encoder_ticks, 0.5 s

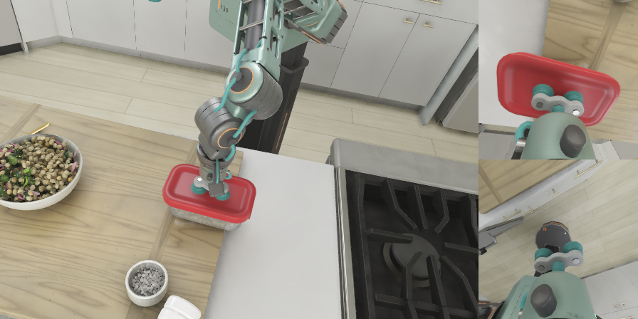R joints 148 4 64 91 65 -57 152, 457 -12 277, 2 2 -100, 43 -90 -1, 40. L joints 124 1 -44 72 -55 -45 -130, 614 421 90, 0 0 -100, 55 -83 0, 0. Torso joints 714. Camera 977 749 721, -55 -41 -73, -71 69 14
3734,2091,2775,3086,2793,1403,3773,40,3455,2056,1544,2869,1419,1534,573,0,714

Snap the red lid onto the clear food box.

3734,2092,2776,3087,2793,1404,3773,40,3448,2056,1544,2869,1423,1541,571,0,714
